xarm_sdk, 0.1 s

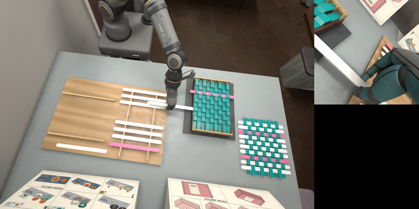R 483 326 37, 1 0 -100, 100 -4 1, 5, tips 12 28 104, 13 53 105, 5 37 61. Base. Camera 717 257 690, -33 1 -94, -10 99 5
arm.set_servo_cartesian([483.0, 325.7, 37.5, 179.2, 0.1, 88.0])
arm.set_gripper_position(50)
arm.move_thumb(12.4, 27.9, 104.4)
arm.move_index(12.7, 53.3, 105.1)
arm.move_middle(5.5, 37.1, 61.2)
base.move(0.0, 0.0, 0.0)

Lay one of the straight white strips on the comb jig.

arm.set_servo_cartesian([482.8, 338.5, 37.9, 179.2, 0.1, 88.0])
arm.set_gripper_position(25)
arm.move_thumb(12.5, 29.5, 104.0)
arm.move_index(12.8, 52.4, 104.5)
arm.move_middle(5.2, 36.8, 61.2)
base.move(0.0, 0.1, 0.0)
